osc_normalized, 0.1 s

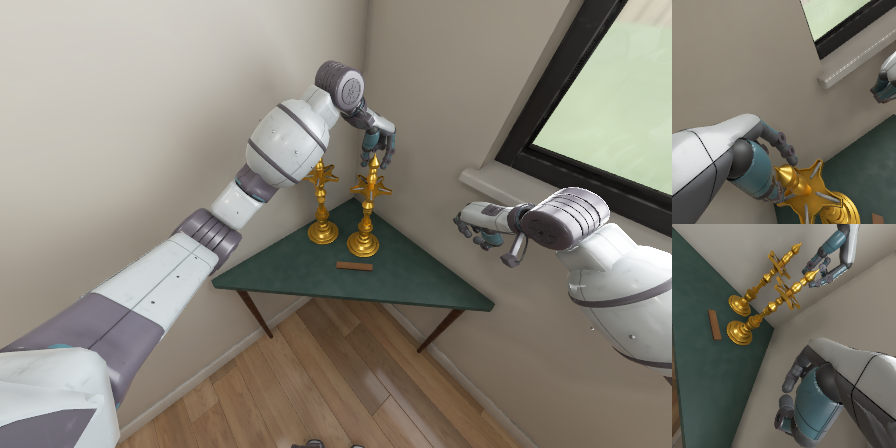R 574 -325 297, 20 -28 -94, 82 58 0, 0, tips 24 45 133, 27 71 136, 9 55 93. L 753 -45 404, 0 0 -100, -67 75 0, 7, tips 1 -38 154, 44 -76 155, 9 -55 87. Base. Head 6 48. Camera 136 8 804, 66 7 -74, 10 -100 0

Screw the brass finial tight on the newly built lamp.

[0.000, 0.000, 0.000, 0.000, 0.000, 0.000, 1.00, 0.000, 0.000, 0.000, 0.000, 0.000, 0.000, 0.000, 0.000, 0.000, 0.000, 0.000, 0.000, 0.000, 0.000, 0.000, 0.64, 0.053, 0.013, 0.001, -0.047, -0.010, 0.001, 0.000, 0.000, 0.000, 0.000, 0.000, 0.000, 0.000, 0.000]
